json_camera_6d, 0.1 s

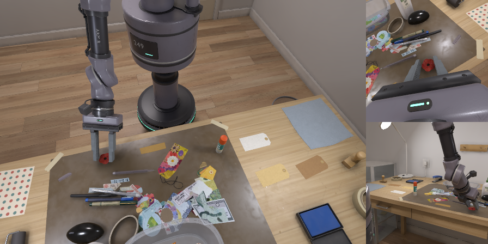R -260 115 680, -7 97 24, -100 -8 1, 40. Camera 668, 4 -55 -83
{"arm": {"position": [-0.260, 0.115, 0.680], "rotation": [-0.027, 0.237, -0.971, -0.997, -0.078, 0.009], "gripper": 0.040}}

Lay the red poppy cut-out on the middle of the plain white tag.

{"arm": {"position": [-0.226, 0.092, 0.676], "rotation": [-0.001, 0.239, -0.971, -0.999, -0.049, -0.011], "gripper": 0.037}}
